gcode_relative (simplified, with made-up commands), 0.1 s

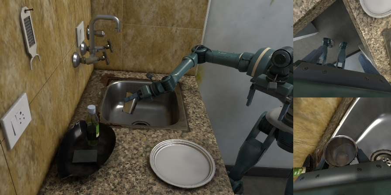R 509 -623 882, 60 -60 -52, -77 -28 -57, 67. L 347 -64 1059, 0 0 -100, 0 -100 0, 110. Camera 1224 161 1554, -62 -58 -52, -71 70 7

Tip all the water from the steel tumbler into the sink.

T1 G91 G1 X0.0 Y-0.3 Z0.4 A3.8 B-3.9 C-3.2 S57.6
